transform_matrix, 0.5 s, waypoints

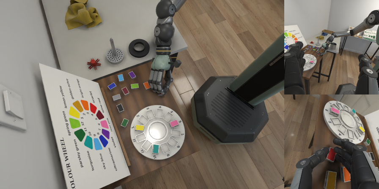R 508 -338 26, 59 55 -59, 80 -31 51, 10, tips 0 -15 145, 23 13 146, 0 13 146, -23 14 147. L 515 87 327, -24 -97 -7, -97 23 10, 126, tips 0 76 145, 23 -74 147, 0 -74 147, -23 -74 147. Camera 788 -184 748, -27 -26 -93, -69 72 0
right matrix: -0.098 0.804 0.587 0.508 0.773 -0.310 0.554 -0.338 0.627 0.508 -0.591 0.026; gripper: 0.010; thumb: 0.000 -0.015 0.145; index: 0.023 0.013 0.146; middle: 0.000 0.013 0.146; ring: -0.023 0.014 0.147
left matrix: 0.080 -0.968 -0.236 0.515 -0.091 0.228 -0.969 0.087 0.993 0.100 -0.070 0.327; gripper: 0.126; thumb: 0.000 0.076 0.145; index: 0.023 -0.074 0.147; middle: 0.000 -0.074 0.147; ring: -0.023 -0.074 0.147

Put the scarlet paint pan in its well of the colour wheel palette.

right matrix: -0.090 0.801 0.591 0.514 0.773 -0.318 0.549 -0.333 0.628 0.506 -0.591 0.048; gripper: 0.006; thumb: 0.000 -0.013 0.144; index: 0.023 0.012 0.146; middle: 0.000 0.012 0.146; ring: -0.023 0.011 0.146
left matrix: 0.080 -0.969 -0.236 0.516 -0.091 0.228 -0.969 0.087 0.993 0.099 -0.070 0.327
